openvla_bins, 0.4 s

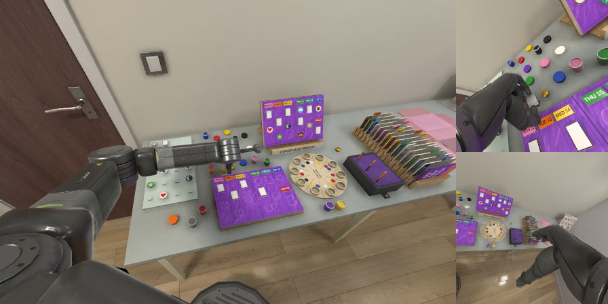R 426 -70 147, 1 69 73, 34 -68 64, 96, tips 15 -12 123, 21 106 124, 4 106 125, -13 107 122, -28 104 102. L -4 60 769, 0 70 71, 20 69 -69, 15, tips 17 -26 106, 17 -68 107, 6 -44 73, -10 -41 65, -21 -39 58. Base. Head 20 46. Camera 644, -1 -69 -72

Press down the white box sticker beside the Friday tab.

129 128 128 128 128 128 255 128 128 128 128 128 128 128 128 128 128 128 128 128 128 128 201 144 113 128 128 128 41 128 128 128 128 128 128 128 128 128 128 128 128 128 128 128 128 128 128 128 128
